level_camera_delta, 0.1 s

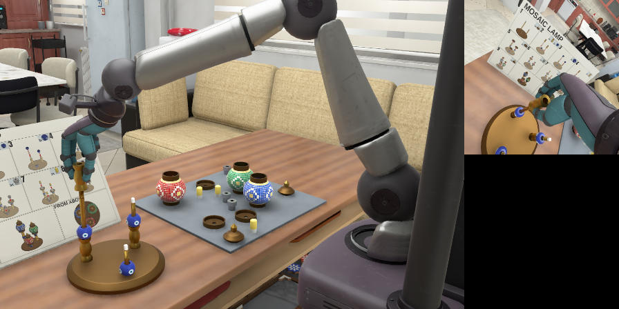R -302 347 901, -3 100 -2, -81 -1 58, 18, tips 15 29 124, 23 63 126, 6 62 125, -10 42 56, -22 42 51. Base. Camera 566, 1 31 95, 100 -2 0

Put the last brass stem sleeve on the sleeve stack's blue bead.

R499534499500500500485t501511497i499494498m501495498r499499501l501499501 B500500500
